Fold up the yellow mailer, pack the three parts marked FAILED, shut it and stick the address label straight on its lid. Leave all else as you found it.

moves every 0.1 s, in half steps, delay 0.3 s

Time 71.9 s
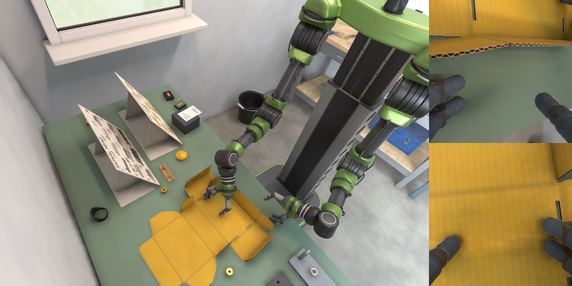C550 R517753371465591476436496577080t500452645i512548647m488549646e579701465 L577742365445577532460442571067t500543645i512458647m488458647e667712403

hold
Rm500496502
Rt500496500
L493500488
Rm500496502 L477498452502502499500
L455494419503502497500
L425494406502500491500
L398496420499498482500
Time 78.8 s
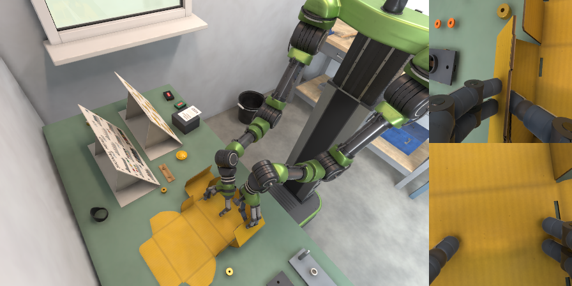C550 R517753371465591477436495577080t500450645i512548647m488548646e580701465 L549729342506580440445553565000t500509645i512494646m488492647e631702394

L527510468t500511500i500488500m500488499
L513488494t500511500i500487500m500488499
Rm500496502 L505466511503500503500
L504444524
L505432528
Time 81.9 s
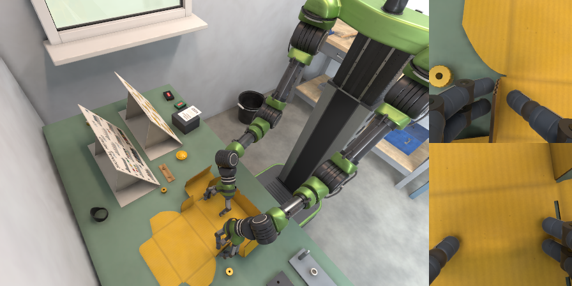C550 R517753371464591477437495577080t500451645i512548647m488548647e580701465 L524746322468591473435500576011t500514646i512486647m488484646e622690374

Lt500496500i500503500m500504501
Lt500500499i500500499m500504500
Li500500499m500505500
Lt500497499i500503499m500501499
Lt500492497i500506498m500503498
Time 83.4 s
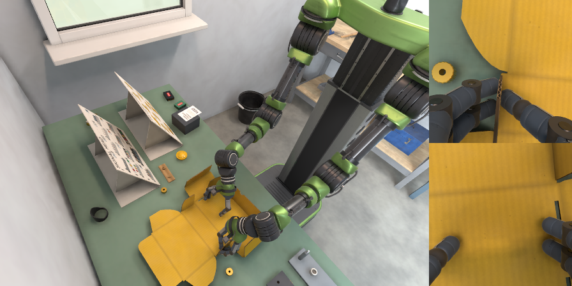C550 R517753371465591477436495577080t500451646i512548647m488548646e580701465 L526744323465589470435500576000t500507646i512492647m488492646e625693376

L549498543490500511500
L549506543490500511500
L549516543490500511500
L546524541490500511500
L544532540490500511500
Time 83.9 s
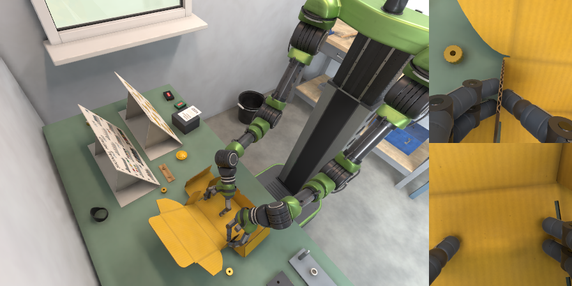C550 R517753371465591477436495577080t500451646i512548647m488548646e580701465 L533740330458583464435500576000t500507646i512492646m488492647e637702385

L538534533492500508500
L527528524
hold
hold
hold
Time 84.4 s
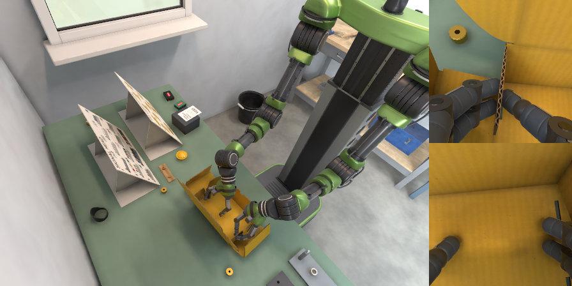C550 R517753371465591477436495577080t500451646i512548647m488548647e580701465 L541743336451577458435500576000t500507646i512493646m488491647e649708394

hold
L501508502
R503526505t500495500i500502500m500498502
R501502502502500499500
R499472498500500500500t500494500m500499502
R499442498m500500501
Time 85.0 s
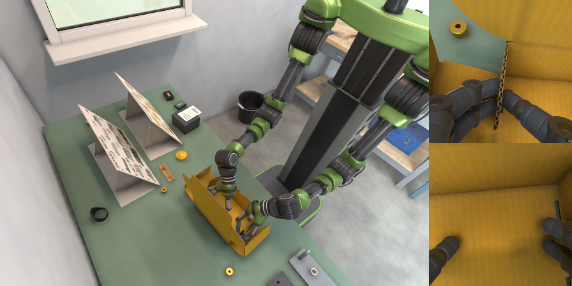C550 R517753371465591477436495577080t500451646i512548647m488548647e580701465 L542744337451576458435500576000t500507646i512493646m488491647e652709396

R498404501496500499500t500491499i500507500m500508500
R496372507491500496500t500493500i500510500m500511499
R490356517488500493500i500508500
R481350530483500490500t500499501m500506499
R469354548480502489500t500501500
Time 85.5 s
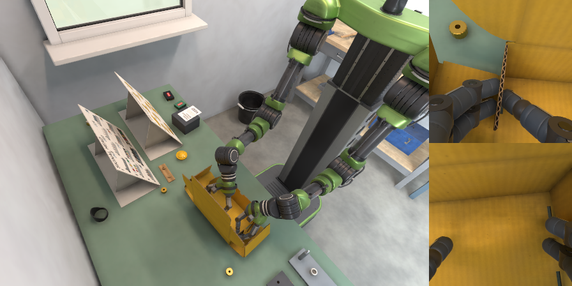C550 R517742371465591476436496577096t500441645i512555647m488553648e579701465 L542744337451576458435500576000t500507646i512493646m488491647e652709396

R458366567478502487500t500501500
R445386589476502486500
R433412607474500486500
R425440622471500485500 Lt500486493i500511496m500511495
R419472631471500485500
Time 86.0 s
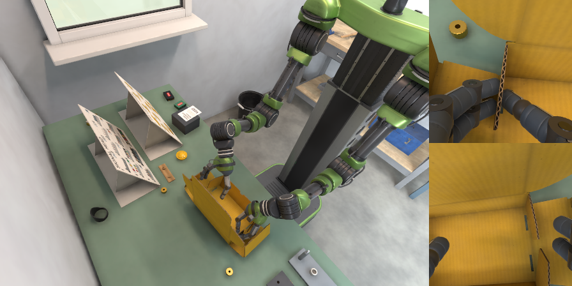C550 R512718378471589466437509577101t500440646i512559647m488559647e576700467 L542744337451576458435500576000t500507646i512493646m488491647e652709396

R419504631469500484500
R423538628468500482500
R440572607464502481500
R468604573461502477500
R491606537464502481500
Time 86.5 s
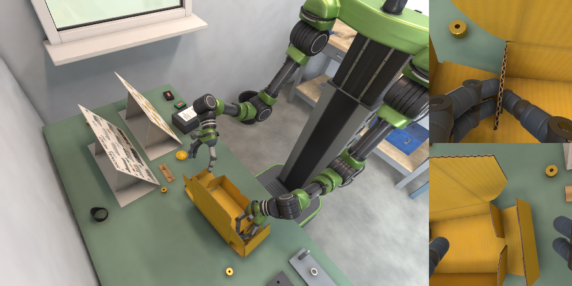C550 R497710402481583448439532573101t500440646i512559647m488559647e569702480 L542744337451576458435500576000t500507646i512492646m488491647e652709396

R504578514476502486500
R505542503
hold
hold
hold
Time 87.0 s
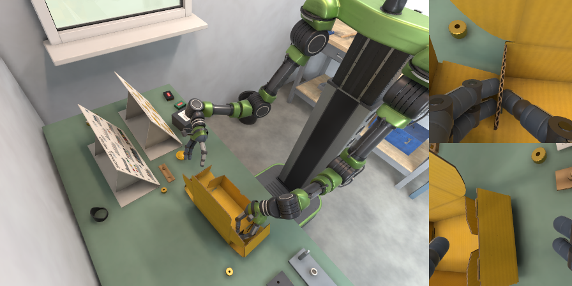C550 R493725411489573432444552565101t500440646i512559647m488559647e571704487 L542744337451576458435500576000t500507646i512492646m488491647e652709396

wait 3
R502498501
hold
hold
R502498501
hold
hold
Rt500499500i500501500
Rt500496500i500504500m500504500
Rt500490500i500510500m500509500
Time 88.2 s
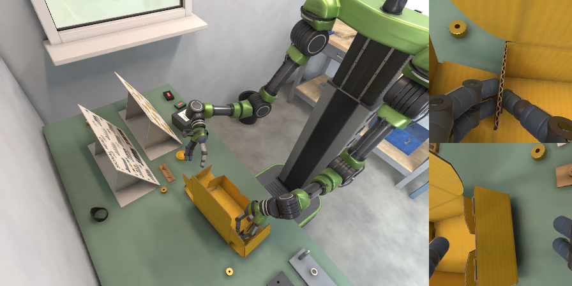C550 R493726411489572432445553565102t500440646i512559647m488559647e571704487 L542744337451576458435500576000t500507646i512492646m488491647e652709396

Rt500489501i500512500m500512500
Rt500490500i500511500m500511500
Rt500494500
Ri500502500m500502500
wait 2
R513528488t500508500i500492500m500493500 Lt500485493i500513495m500513494
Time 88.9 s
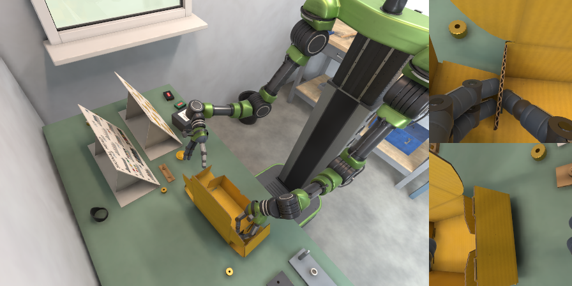C550 R493726411489572432445553565126t500425646i512574647m488574647e571704487 L542744337451576458435500576000t500507646i512492646m488491647e652709396

R526558474498500501500t500512500i500488500m500488500 Lt500484492i500514494m500514493
R535580462t500510499i500489499m500490499
R538584457t500505499i500499499m500498499
R537574459t500504500i500497500m500498500
R535560462t500502500i500497500m500497500
R536544464t500505501i500495501m500496501
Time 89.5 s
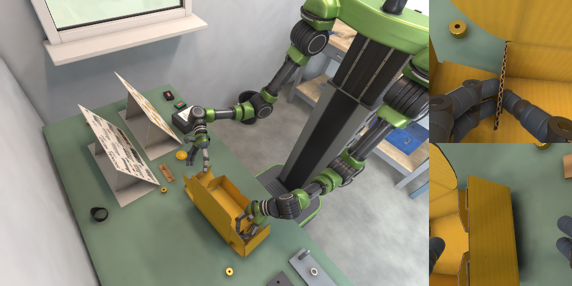C550 R497734408489572431445553564108t500436646i512562647m488562647e574705487 L542744337451576458435500576000t500507646i512493646m488492647e652709396

R535528462498500499500t500512501i500490501m500491501
R537512459493500496500t500501500i500499500m500499500
R537498459489500490500t500502500i500498500m500498500
R532480466487500489500t500497500i500502500m500501500
R524460475484500488500t500496500i500503500m500503500 L502508501
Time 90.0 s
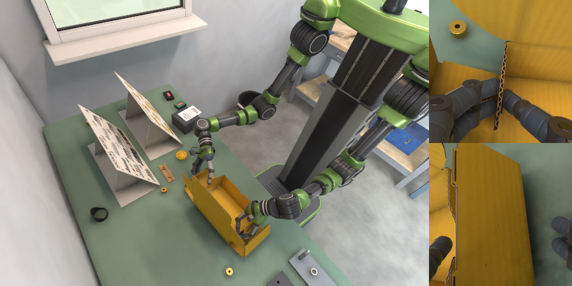C550 R504744399490571430445554564093t500446647i512555647m488556648e578706486 L542744337451576458435500576000t500507646i512493646m488492647e652709396

R520444480484500486500t500494499i500505499m500504499 L505514503
R520436480481500484500t500495499i500504499m500504499 L506522507
R522438475481500484500i500503499 L508530506
R529446469482500486500t500499500i500499500m500501500 L508536506
R531460463484500488500t500505501i500495501m500496501 L505538505
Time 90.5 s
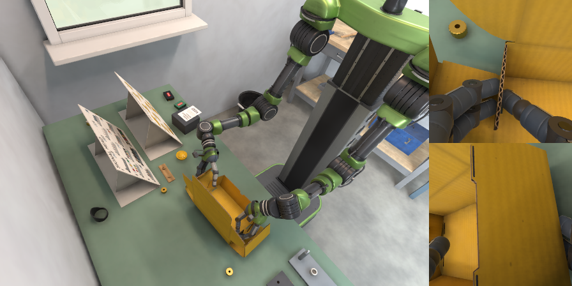C550 R508739394494566425449563559103t500440646i512560647m488560647e579707485 L542744337451576458435500576000t500507646i512493646m488492646e652709396

R533478462487500489500t500511502i500490502m500490502 L502538501
R525494469t500516501i500486502m500485502 L502538501t500484491m500513494
R517504479i500490501
R509510487t500505500i500496500m500490501
R506512490t500502499i500496499m500490500
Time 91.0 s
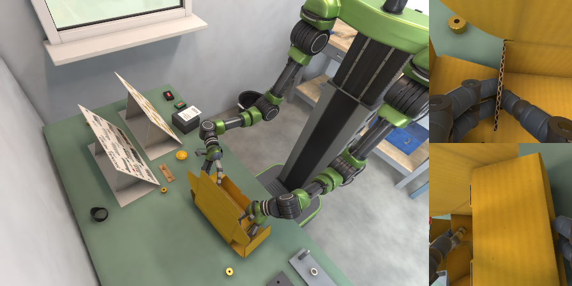C550 R514730389500558418455573552096t500445647i512556647m488561647e581707485 L543746338450575457435500576000t500505645i512492646m488491646e653709397

R504512491t500498499i500499499m500492500
R504514491m500493500
R504514491i500501500
R504514493
R504510493t500499500
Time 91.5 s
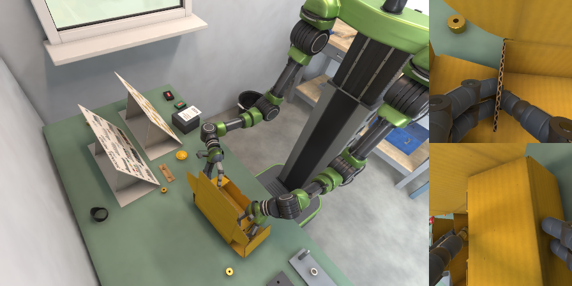C550 R515731387500557418456574551082t500453646i512548647m488556646e581707484 L543746338450575457435500576000t500505644i512491646m488491646e653709397

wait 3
R504508493
R504510493
R506512490
R506514490
R506514492 L504530501
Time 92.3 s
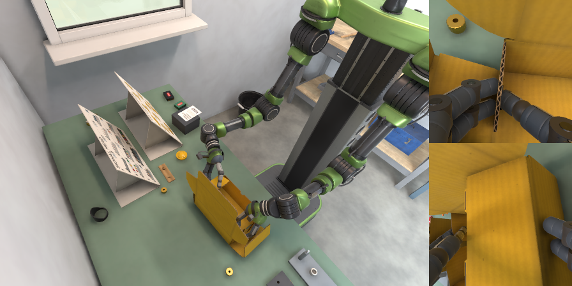C550 R515733387500557418456574551084t500451646i512549647m488556646e581707484 L542746338450575457435500576000t500505644i512491646m488491646e653709397

R504514493497500497500 L504526501
L504520501
L504516501
R503508495 L504512501
R505508495498500499500 L504506501
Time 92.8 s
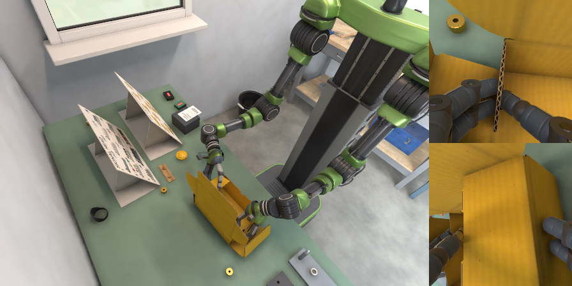C550 R515734387500557418456574551084t500451646i512549647m488555646e581707484 L542746338450575457435500576000t500505644i512491646m488491646e653709397

R505508497 L504502501
R503508497 L504500501
R504508499
R502508501498502501500t500504500i500496500m500492501
R501508504496502501500
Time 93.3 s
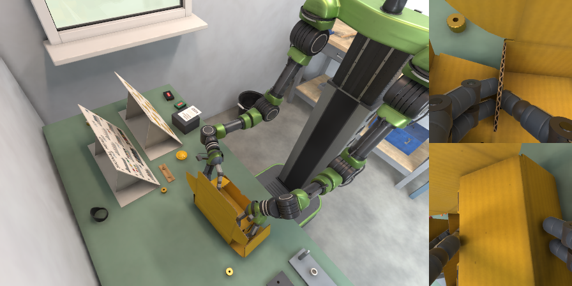C550 R515735386500557418456574551083t500451646i512549647m488555646e581707484 L543746338451576458435500576000t500505644i512491647m488491646e653709397

R501508504i500496500m500493501
R499508504496502501500t500504499i500496499m500493500
R499508504498502501500t500504499i500496499m500493500
R499510504498502501500t500504499i500496500m500493500
R501510504504504507500t500505500i500495500m500492500
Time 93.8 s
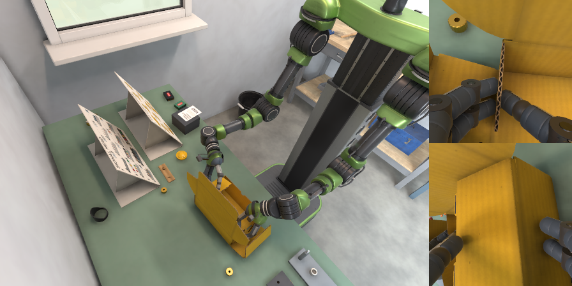C550 R514736386499556417456575550075t500455646i512546647m488549647e582707484 L543746338451576458435500576000t500505644i512491647m488491646e653709397

R504510501513506519500t500505500i500495500m500492500
R508512498525508531500t500505500i500495500m500493500
R509512495532508543500t500505500i500495500m500493500
R509514495538508548500t500505500i500495500m500493500
R507512496539508552500t500505500i500495500m500494500
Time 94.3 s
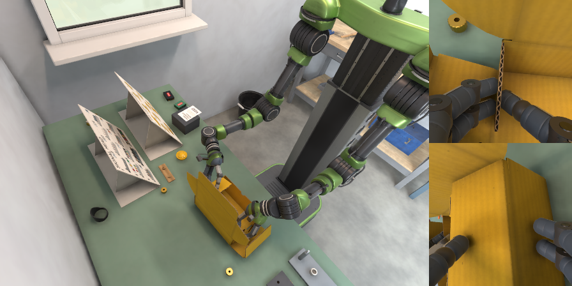C550 R514738387496557418455573552062t500461645i512539646m488541646e583708485 L543746338451576458435500576000t500505644i512491647m488491646e653709397

R505512497536508550500t500505499i500495500m500494500
R505514497536506550500t500505499i500495500m500495500
R504518499536506548500i500496499m500495499
R502526501536504548500
R501534502535504545500t500507500i500498500m500497500
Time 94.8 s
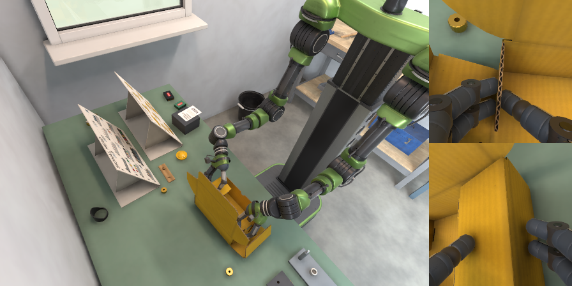C550 R515740386471570434440540569049t500466645i512532647m488533646e591710487 L543746338451576458435500576000t500505644i512491647m488491646e653709397

R499542504534504543500t500508500i500498500m500498500
R498504499495500491500t500509500i500498500m500497500 L498502499500500500500
Rt500510500i500497500
Rt500511499i500496499m500496499
Rt500511499i500496499m500494499
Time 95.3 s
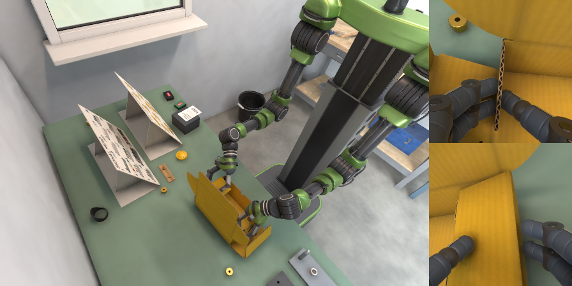C550 R515738386450568446435512575045t500466644i512528646m488528646e594710487 L543746338451576458435500576000t500506644i512491647m488491647e653709396

R498504501t500512498i500495499m500493499
Rt500512498i500495499m500493499
R498504501498498492500i500496499
R497502503486494471500t500505499i500501500m500497500
R495498503474490449500t500496501i500508501m500505501
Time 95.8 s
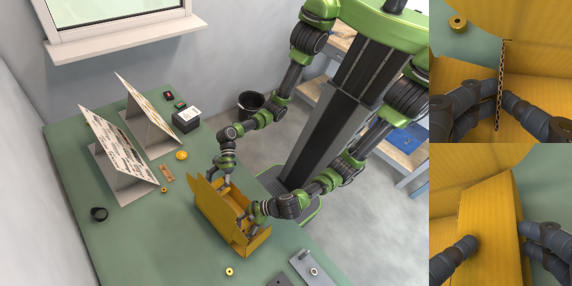C550 R515738386457569442436522573039t500470645i512525645m488528646e593710487 L543746338451576457435500576000t500506644i512491647m488491646e653709397

R493494504465488431500t500490501i500512501m500509501
R492488502463488431500i500509501m500507501
R494484502471492446500t500490500i500509500m500509500
R498486501481494466500t500494500 L501508502
R501488498489498482500t500494500i500506500m500508499 L502516501
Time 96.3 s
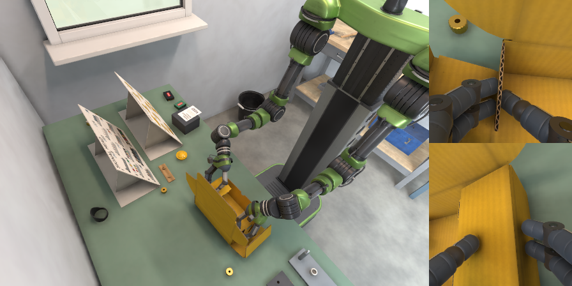C550 R515738386473570434439541568046t500468645i512531646m488533647e589709486 L543746338451576458435500576000t500506644i512491647m488491646e653709397

R505492497494500491500t500495500i500506500m500507499 L502522501
R505492497495500495500t500495500i500505500m500506500
R505494495495500497500t500494500i500506500m500506500
R503494495495500497500t500496500m500505500 L500518500
R503494495495500497500t500495500i500506500m500505500
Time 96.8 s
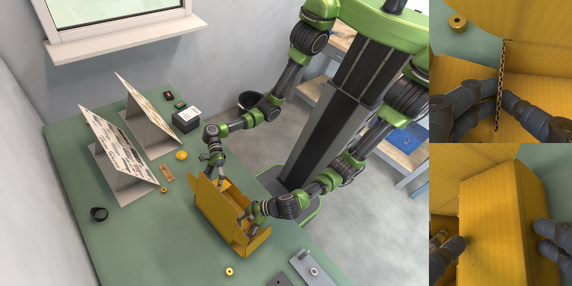C550 R515736386493564424450564559069t500457645i512541646m488546646e583708484 L543746338451576457435500576000t500506644i512491647m488491646e653709397

R503494495497500497500m500504500
R503494495497500497500t500495500i500506500m500505500
R503494495497500497500i500504500
R503492495497500497500t500496500i500504500m500503500
R503492495495500497500m500499500
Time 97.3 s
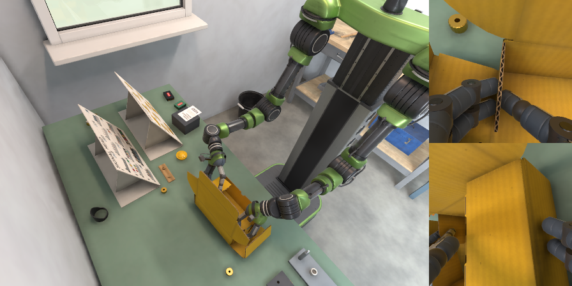C550 R515735385494562422451567557084t500450645i512549646m488554646e583708484 L543746338451575457435500576000t500505644i512491647m488491646e653709397

R500492500m500497501
R492496510m500496501
R481498524m500495501
R470500535499500498500m500494501
R460504546m500498500
